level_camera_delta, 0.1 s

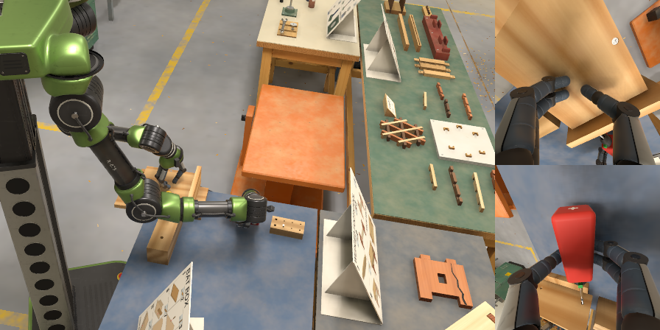R 105 1278 1256, -13 92 36, -9 35 -93, 35, tips 0 -26 144, 12 26 146, -12 26 146. L -162 1233 1356, 0 100 -1, 78 0 62, 15, tips 0 13 141, 12 -19 143, -12 -19 143. Base. Camera 2108, 6 64 77, 100 -9 0

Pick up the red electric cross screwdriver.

R496500501500500500485t500530489i500472488m500470487 L500519502501500500517t500512504i500495504m500496504 B500500500
